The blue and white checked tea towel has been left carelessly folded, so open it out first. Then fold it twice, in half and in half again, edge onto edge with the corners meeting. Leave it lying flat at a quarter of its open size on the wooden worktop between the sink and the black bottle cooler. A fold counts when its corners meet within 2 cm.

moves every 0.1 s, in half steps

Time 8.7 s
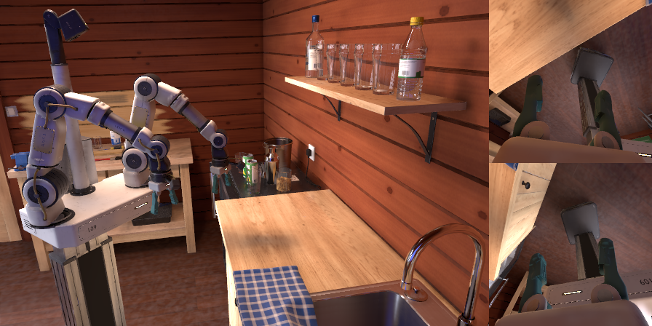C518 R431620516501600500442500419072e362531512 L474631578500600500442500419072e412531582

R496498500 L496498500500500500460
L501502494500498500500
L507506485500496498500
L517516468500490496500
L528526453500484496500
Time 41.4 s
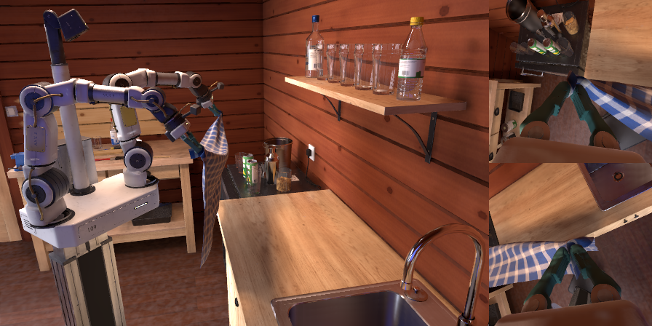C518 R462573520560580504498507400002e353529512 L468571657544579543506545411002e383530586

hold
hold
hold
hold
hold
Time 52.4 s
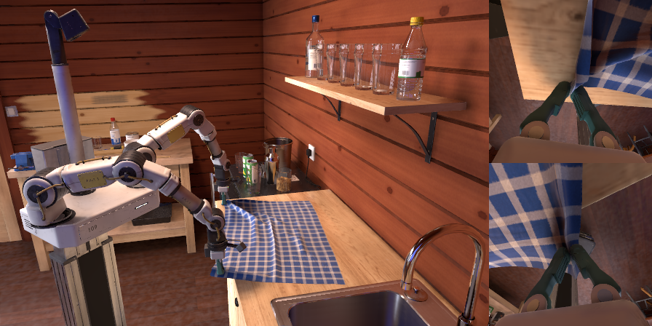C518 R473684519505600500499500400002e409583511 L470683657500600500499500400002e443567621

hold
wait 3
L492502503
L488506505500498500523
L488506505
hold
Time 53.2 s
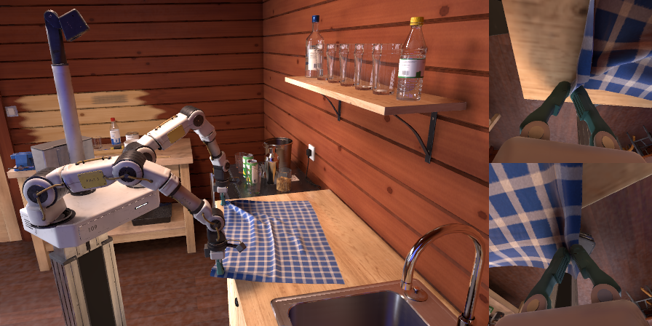C518 R473684519505600500499500400002e409583511 L469685658500600500500500400002e443568622

hold
L498500498
hold
hold
hold
L498496500
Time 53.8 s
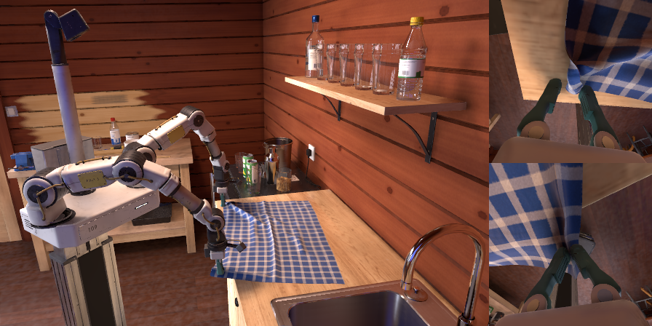C518 R473684519505600500499500400002e409583511 L469685658500600500500500400025e443568622

L498492500
L496486500
L496474498
L498462496
R496498498500500498500 L501458488
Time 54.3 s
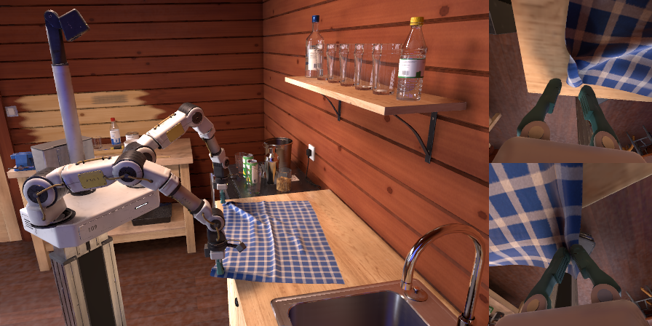C518 R473684519505600500499500400002e409583511 L469681658500600500500500400025e442565621

L504460476
L507470469
L507480469
L502490482
hold
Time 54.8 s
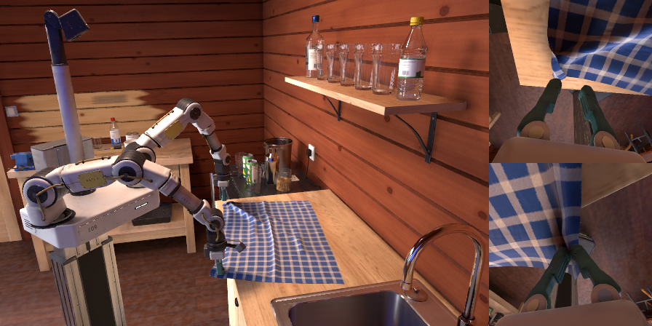C518 R473684519506600500499500400002e409583511 L471674652500600500500500400025e442559615

hold
hold
R498498500 L498498498
hold
hold
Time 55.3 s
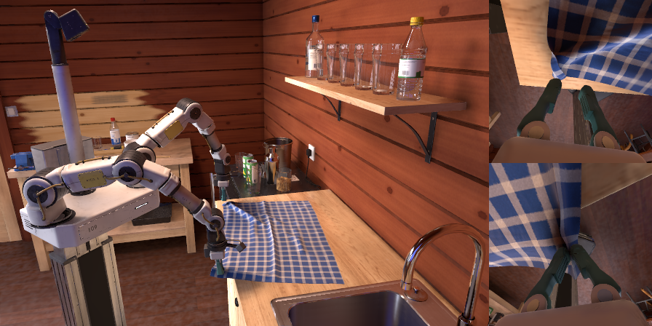C518 R473684519506600500499500400002e409583511 L471674652500600500500500400025e442559615

hold
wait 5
L499506486500500500508
L501516470
L504528455
L506536449
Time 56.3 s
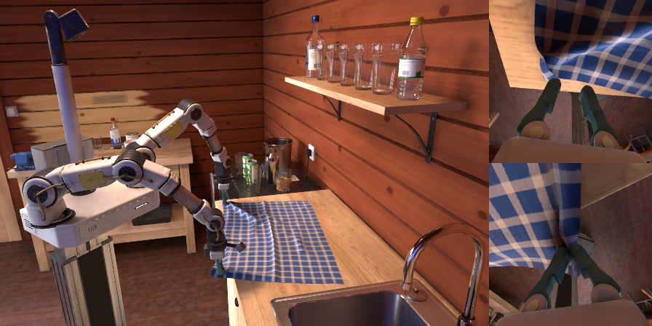C518 R473684519506600500499500400002e409583511 L472678647500600500500500400033e443560614

L505540467
L501538494
L498524522
L495510537
L496500543
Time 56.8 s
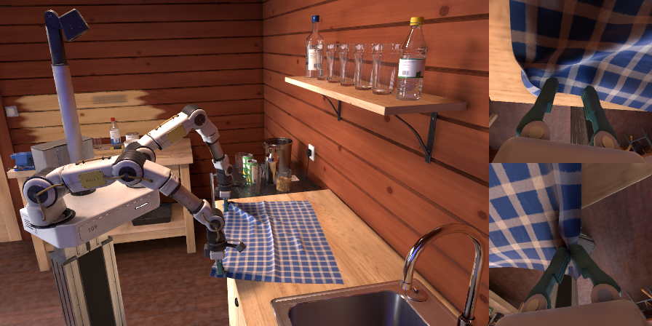C518 R473684520506600500499500400002e409583511 L473685647500600500500500400033e446566616

L494498541
L496498541
L496498543
L496498543
L496498543
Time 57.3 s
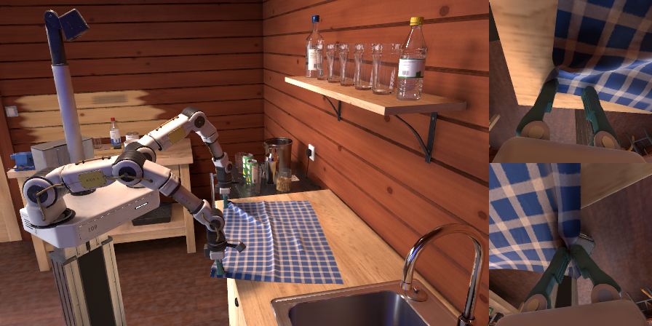C518 R473684519506600500499500400002e409583511 L472685657500600500500500400033e444569621

L496498543
R496498498500500500534 L496494543
R497498494 L495482533
R497498488 L496466520
R497496486 L492450499
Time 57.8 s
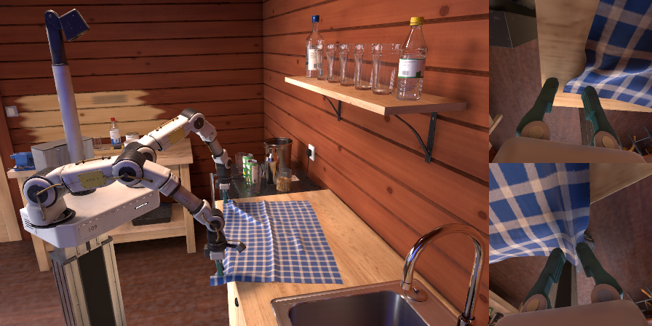C518 R473684518506600500499500400028e409583510 L472683666500600500500500400033e442570624

R497492486 L486444477
R497482490 L483450465
R497470492 L485462469
R497458494 L488480481
R497454492
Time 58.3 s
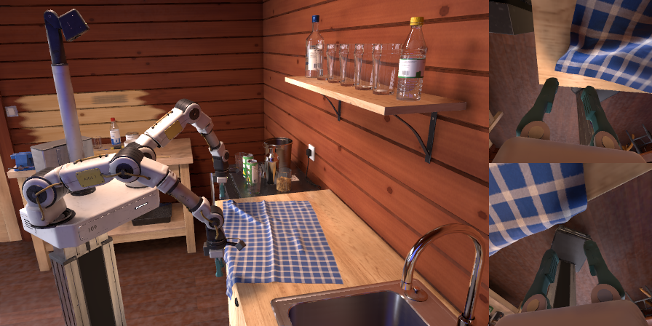C518 R473679516506600500499500400036e408579509 L469673660500600500500500400033e439560620

R507460487500498502500
R517470484
R523476482500498504500
R521478484
R511484489
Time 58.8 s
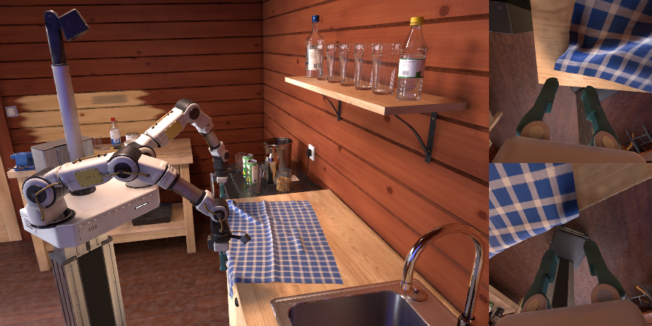C518 R476672513504600500500500400036e408579507 L469673660500600500500500400033e439560619

hold
R498498498
hold
hold
hold
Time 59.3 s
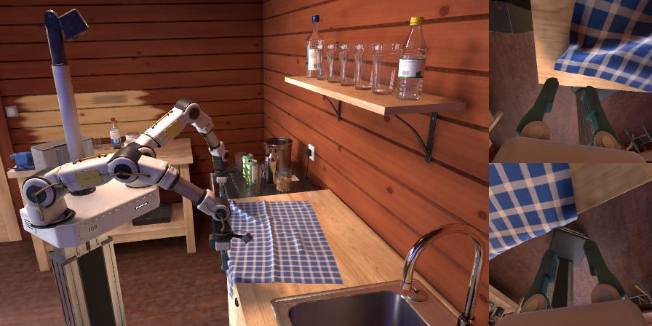C518 R478671512504600500500500400036e408579507 L469673660500600500500500400033e439560619

hold
R496498500
hold
hold
hold
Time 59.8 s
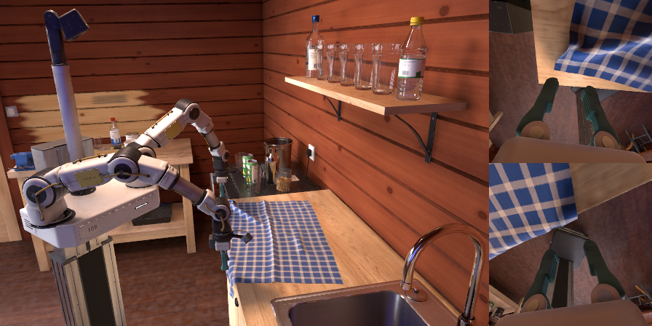C518 R478671512504600500500500400036e408579507 L469673660500600500500500400033e439560619

hold
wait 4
R500500500500500496486
R504502500499500492500
R508506501501500484500
R512510501500500476500
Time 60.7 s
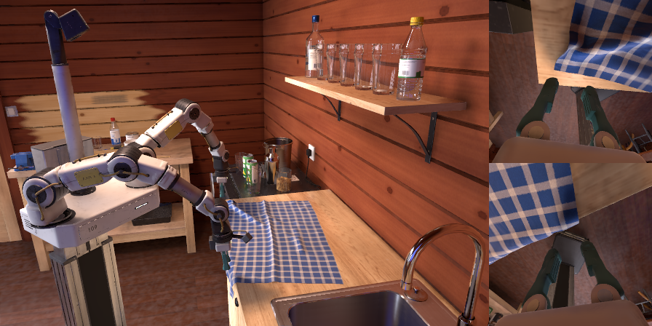C518 R479673512511599500500500400022e408578507 L469673660500600500500500400033e439560619

R518514500499500468500
R522514502499498462500
R522516502500498460500
R522516502500500460500
R522516502500500460500
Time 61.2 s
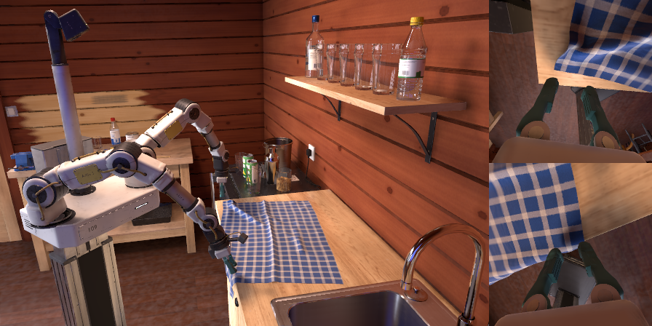C518 R485677513541591500501500400022e407575508 L469673660500600500500500400033e439560619

R522514504499500460500
R520510502499500464500
R516508503499498470500
R510508501500498478500
R506508499499500484500
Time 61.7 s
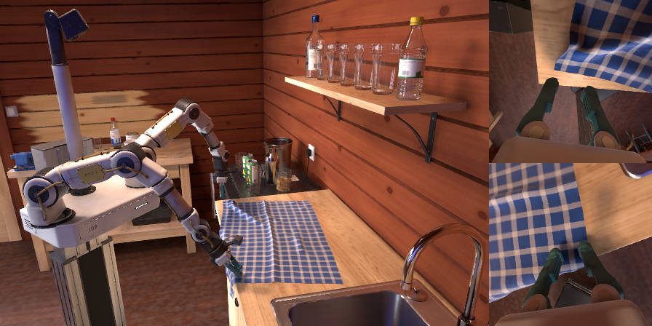C518 R490680514562579501502500400022e408578513 L469673660500600500500500400033e439560619

R502516500
R498528500500500496500
R498528500
R498520498
R502506498
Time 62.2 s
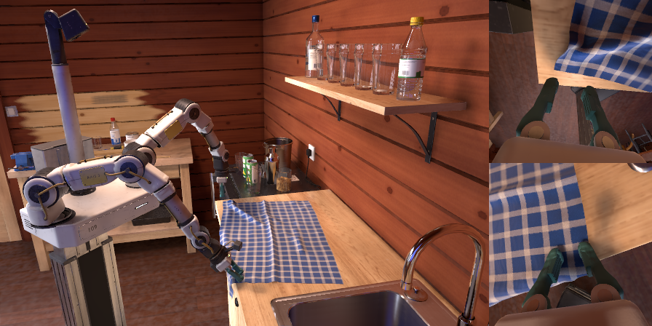C518 R491685514564577501501500400022e409583515 L469673660500600500500500400033e439560619

R506506499
R522506498
R538506499 L500498498
R548506498
R552506497
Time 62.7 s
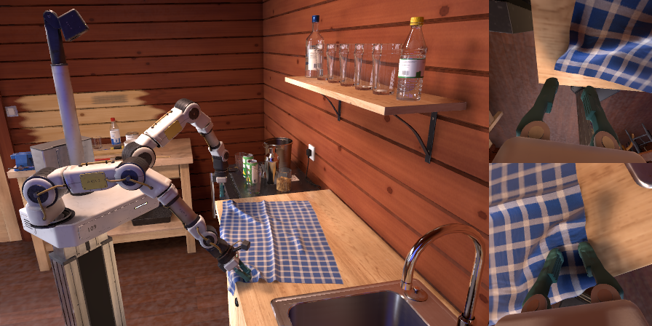C518 R499685514564577501501500400022e410588513 L469673660500600500500500400033e440560619

R550506498
R544506498
R530506497
R516504497
R506490497
